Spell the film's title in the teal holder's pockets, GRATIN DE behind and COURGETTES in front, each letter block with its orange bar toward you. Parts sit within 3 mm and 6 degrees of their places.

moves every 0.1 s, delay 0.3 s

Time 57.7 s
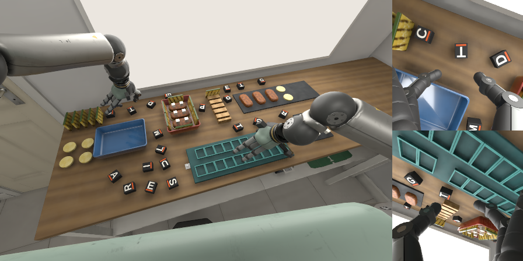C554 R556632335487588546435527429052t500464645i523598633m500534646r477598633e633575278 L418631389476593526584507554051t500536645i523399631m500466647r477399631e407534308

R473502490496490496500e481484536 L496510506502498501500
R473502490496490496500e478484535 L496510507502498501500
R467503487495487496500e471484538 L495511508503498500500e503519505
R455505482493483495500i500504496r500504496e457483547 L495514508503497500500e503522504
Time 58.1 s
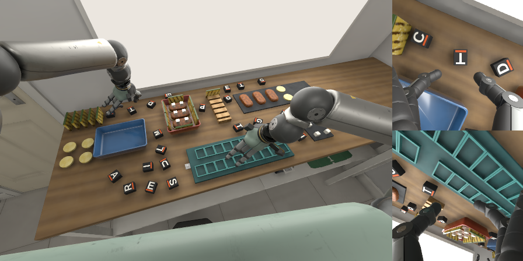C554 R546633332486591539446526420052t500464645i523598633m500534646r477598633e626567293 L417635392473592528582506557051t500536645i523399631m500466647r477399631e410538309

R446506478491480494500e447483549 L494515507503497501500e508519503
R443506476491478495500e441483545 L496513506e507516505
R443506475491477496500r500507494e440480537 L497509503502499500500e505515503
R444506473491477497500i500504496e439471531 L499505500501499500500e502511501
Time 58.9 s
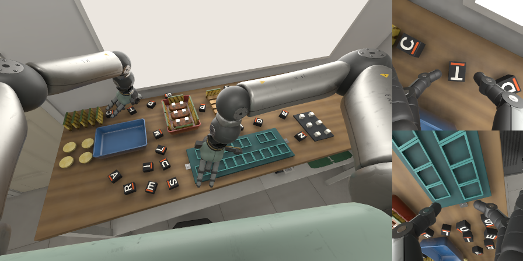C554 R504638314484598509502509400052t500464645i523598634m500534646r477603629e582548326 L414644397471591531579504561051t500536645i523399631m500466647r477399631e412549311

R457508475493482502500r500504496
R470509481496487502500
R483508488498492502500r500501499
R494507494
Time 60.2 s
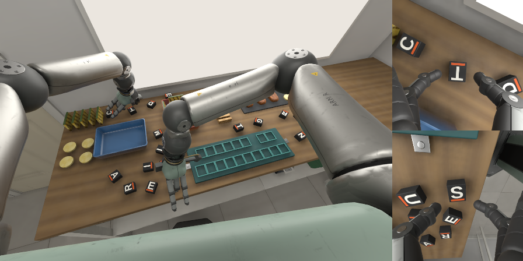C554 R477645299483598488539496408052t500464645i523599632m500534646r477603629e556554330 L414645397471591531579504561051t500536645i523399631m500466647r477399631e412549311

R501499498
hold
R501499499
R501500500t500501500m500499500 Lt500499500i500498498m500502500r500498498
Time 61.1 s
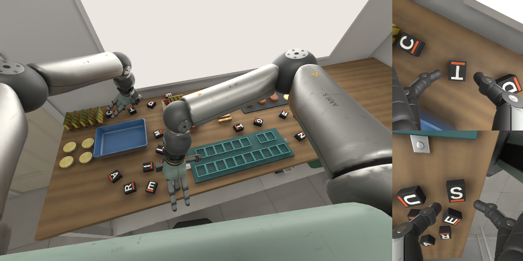C554 R478647299483598488539496408048t500466645i523602629m500532647r477603629e556556330 L414646397471591531579504561047t500534645i523400632m500469647r477400632e413551311

R501508499t500501500i500500499m500499500r500499500 L500507499t500498500m500504499
R500504499i500501499m500503501r500501499 L500503498t500492498i500499499m500513496r500499499
Rt500508498i500500501m500488497r500500501 L500502498t500486496i500502502m500522492r500502502
Rt500518494i500497503m500473489r500497503 Lt500484495i500505504m500523491r500505504
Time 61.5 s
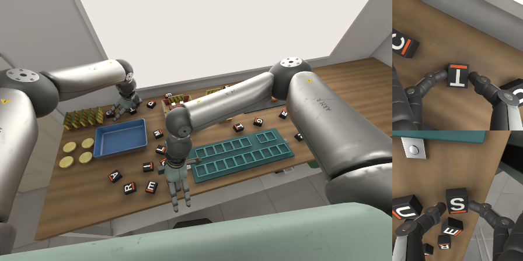C554 R478653299483598487540495409030t500474644i523600631m500522645r477601631e556560329 L414652398471591531579504561032t500526645i523400632m500476647r477400632e414555311

Rt500524491i500494505m500466484r500494505 L501498498500499500500i500507505m500521492r500507505
R501494499t500521492i500494505m500471486r500494505 L502486497500498500500t500487496i500507505m500519493r500507505
R503486499501499500500t500520493i500494505m500472488r500494505 L505470495500497498500t500488496i500507505m500518494r500507505
R511478500502496500500t500518494i500494505m500474490r500494505 L515453487501489494500t500489497i500507504m500517495r500507504
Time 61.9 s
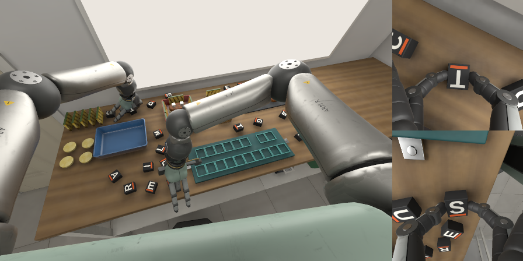C554 R478654299483598487540495409028t500475644i523600631m500521645r477600631e556560329 L413653398471590531579504561028t500525645i523404635m500479646r477404635e414555312

R521473502502491499500t500517495i500493505m500476491r500493505 L527446475502480490500m500516495
R533475505503485498500t500516495i500494504m500477491r500494504 L539456466502470486500t500490497m500515495
R543481506504481497500t500515496m500478492e531475498 L548474459501463483500i500505503r500505503e496486497
R549490508504478497500t500513496i500496502m500480493r500496502e535479496 L551490457499461483500t500491498i500506503m500514496r500506503e505484500
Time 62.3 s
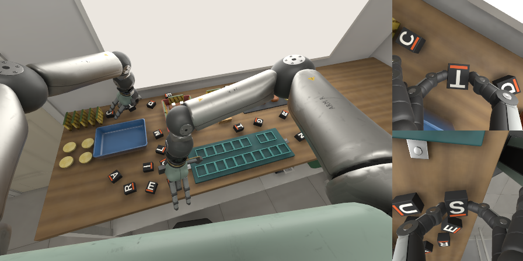C554 R481648299484598488544496410028t500476644i523593637m500521646r477593637e561554329 L418639394473592529571499570029t500525645i523413641m500478646r477413641e409544309

R551496509503477497500i500496502m500481493r500496502e537485494 L551496456498460484500e508481500
R553500509503476496500t500512496i500496502m500482494r500496502 L553499454496458485500i500503501m500513496r500503501e511481501
R552500509503476496500i500495502m500483494r500495502 L552499454495458486500t500492497i500503501r500503501e512482501
R553499509503475496500t500511497r500495502 L552499454494457487500t500492498m500512497e511490502
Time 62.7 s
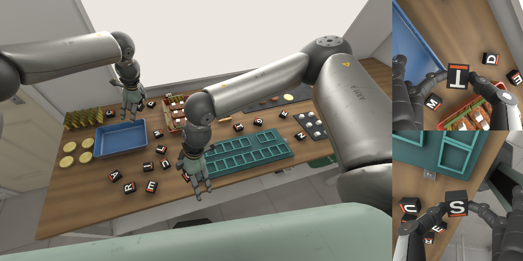C554 R500641303490599490568499427028t500476644i523587641m500522646r477587641e575545328 L438629377483597518523486596029t500525645i523419644m500478646r477419644e408537308

R552499508502476496500i500496502r500495502 L550500454493457488500t500493498m500511497e509498503
R552500509501476495500i500496502m500484495r500496502e534488484 L551500454491457490500e507508505
R552500509501475495500e530483483 L551499454490457491500e509507505
R550499509501476496500t500510497e530486481 L550500455489458492500m500510497e510508505
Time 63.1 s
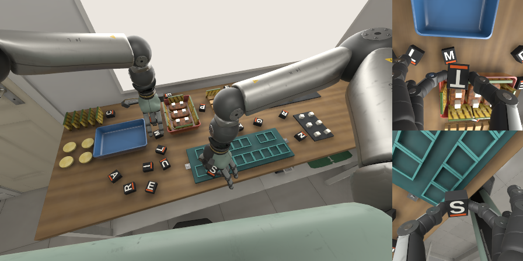C554 R522641307499600491590497456028t500475644i523581643m500522646r477581644e591541322 L459629357496600506460493591029t500525645i523422645m500478647r477422645e411531308

R551499509500476495500m500485495e531493480 L551499455487458494500
R551500508499476495500e532498478 L550500455486459495500
R550500508499476495500e530500477 L549502457485460496500
R546501508499478495500e526501479 L547511458485461498500
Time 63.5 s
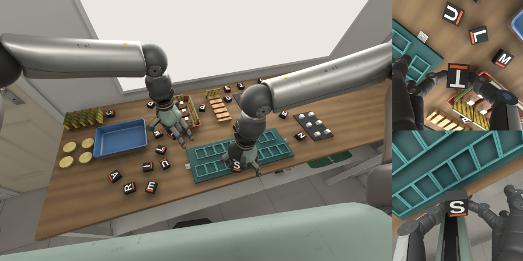C554 R545641311508599493599492491029t500475645i523578645m500522646r477578645e606536313 L482629338509599492413511549029t500525645i523422645m500478647r477422645e415536311

R540502507499481495500 L543521461485464499500
R528502505499486496500 L533524470487473500500
R517501502499491498500 L520522480491482500500
R507500500500496499500 L509513490496491499500
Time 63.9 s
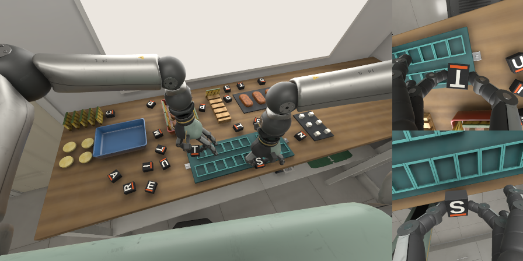C554 R566642315516599495596486524029t500475645i523578645m500522646r477578645e618536303 L503633319521596480402519489029t500525645i523422645m500478647r477422645e420550314

hold
hold
hold
hold
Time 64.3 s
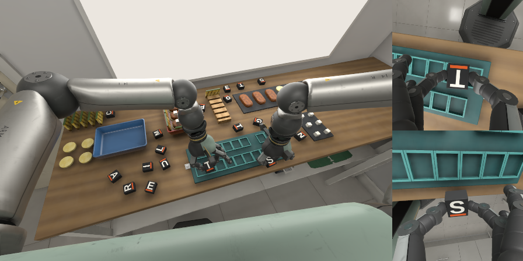C554 R573643316519598496592484535029t500475645i523578645m500522646r477578645e620537301 L511641312526593475408516465029t500525645i523422645m500478647r477422645e422558314

hold
L498500499
R497498500
L498500499
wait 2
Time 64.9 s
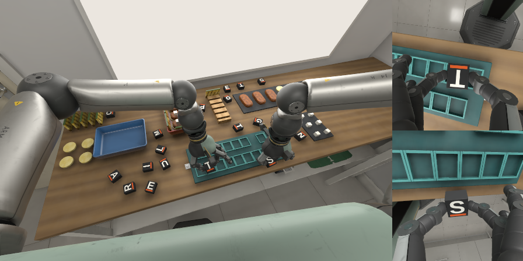C554 R573643316519598496592484535029t500475645i523578645m500522646r477578645e620537301 L511641312526593475408517465029t500525645i523422645m500478647r477422645e422558314

L499499499
B503499498
B511494493
B524486486
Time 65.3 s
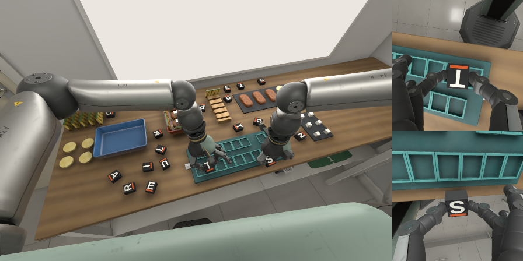C554 R573642316519598496592484535029t500475645i523578645m500522646r477578645e620537301 L511641312526593475408517465029t500525645i523422645m500478647r477422645e422558314

B535479480
B543475476
B544475475
B541477476
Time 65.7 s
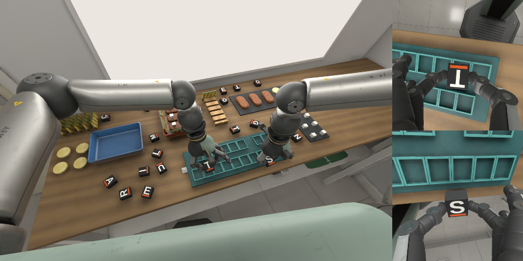C553 R573642318520598497592483535029t500475645i523578645m500522646r477578645e621537304 L511641314527593475408517465029t500525645i523422645m500478647r477422645e423558316

B532481480
B520488487
R498497495
hold
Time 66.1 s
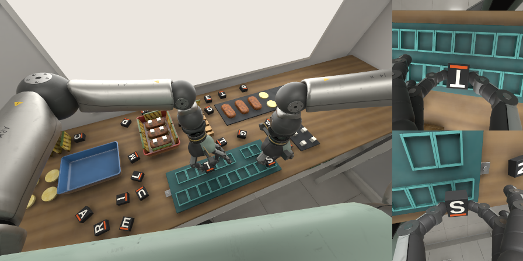C554 R573643315519598496592484535029t500475645i523578645m500522646r477578645e619537299 L511641311526593474408516465029t500525645i523422645m500478647r477422645e421558312

L497498497
hold
hold
hold
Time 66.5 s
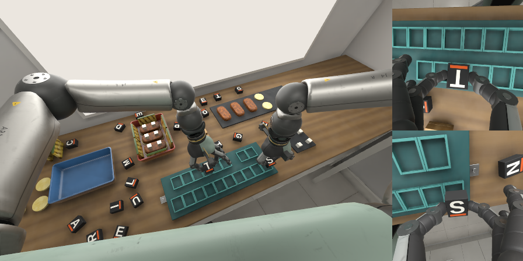C554 R573642316519598497592483535029t500475645i523578645m500522646r477578645e620537302 L511641312527593475408517465029t500525645i523422645m500478647r477422645e422558314

hold
hold
hold
hold
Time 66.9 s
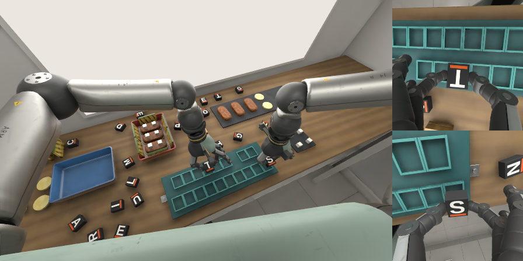C554 R573643316519598496592484535029t500475645i523578645m500522646r477578645e620537301 L511641312526593475408517465029t500525645i523422645m500478647r477422645e422558313

R500508498 L499505501501499500500
R501516498499500499500 L498510503502499500500
R501515498 L498512502502499500500
R500509499 L498512501
